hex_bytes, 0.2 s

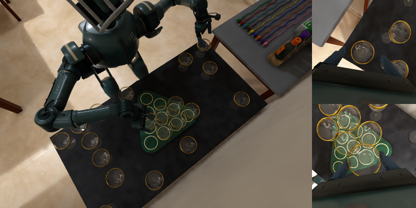R -32 872 213, 41 91 -3, -7 0 -100, 87. L 309 882 738, 36 90 -24, -55 0 -84, 104. Base. Camera 1044, 1 94 33, 100 -1 0

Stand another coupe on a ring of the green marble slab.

7B97FB8768008008004087DE7F689B8008008000E0800800800
